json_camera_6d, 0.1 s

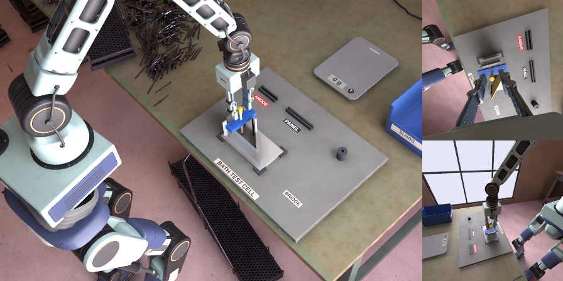R 78 -89 1433, 9 55 83, 76 -58 30, 36. Camera 1290, -9 -56 -82
{"arm": {"position": [0.078, -0.089, 1.433], "rotation": [-0.646, -0.605, 0.465, 0.758, -0.578, 0.300], "gripper": 0.036}}

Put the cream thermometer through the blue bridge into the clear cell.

{"arm": {"position": [0.078, -0.090, 1.433], "rotation": [-0.646, -0.605, 0.465, 0.758, -0.579, 0.300], "gripper": 0.036}}
